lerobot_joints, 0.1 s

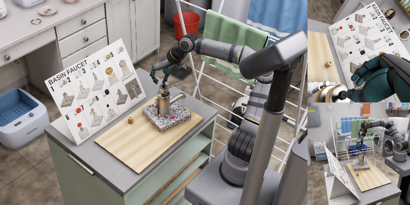R joints 84 43 94 97 -30 53 -23, 501 -53 214, -1 0 -100, 85 53 -1, 16, tips 12 25 104, 20 53 105, 5 53 105. Torso joints 535. Base. Camera -319 912 1212, 50 -56 -66, -75 -66 0
{"j1.pos": 84.2, "j2.pos": 43.3, "j3.pos": 94.5, "j4.pos": 97.1, "j5.pos": -29.8, "j6.pos": 53.4, "j7.pos": -22.5, "grip.pos": 19, "thumb_x.pos": 12.5, "thumb_y.pos": 25.2, "thumb_z.pos": 104.4, "index_x.pos": 19.7, "index_y.pos": 53.3, "index_z.pos": 105.3, "middle_x.pos": 5.3, "middle_y.pos": 53.4, "middle_z.pos": 105.4, "t1.pos": 535.5, "forward.pos": 0.0, "left.pos": 0.0, "turn_left.pos": 0.0}

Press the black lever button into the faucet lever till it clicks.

{"j1.pos": 84.1, "j2.pos": 43.4, "j3.pos": 94.3, "j4.pos": 97.2, "j5.pos": -29.9, "j6.pos": 53.1, "j7.pos": -22.5, "grip.pos": 20, "thumb_x.pos": 12.5, "thumb_y.pos": 24.8, "thumb_z.pos": 105.0, "index_x.pos": 19.9, "index_y.pos": 52.9, "index_z.pos": 105.6, "middle_x.pos": 5.1, "middle_y.pos": 53.6, "middle_z.pos": 105.7, "t1.pos": 535.5, "forward.pos": -0.1, "left.pos": -0.1, "turn_left.pos": 0.0}
